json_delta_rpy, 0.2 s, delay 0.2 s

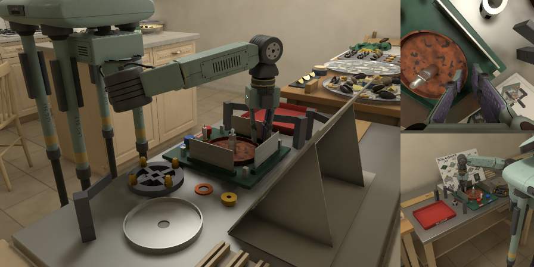R 698 105 66, 0 0 -100, 67 74 0, 18. Base. Camera 1114 -643 445, -60 70 -40, 76 64 -2

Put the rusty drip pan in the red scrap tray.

{"arm": {"position": {"x": -0.1, "y": 0.1, "z": -12.2}}}
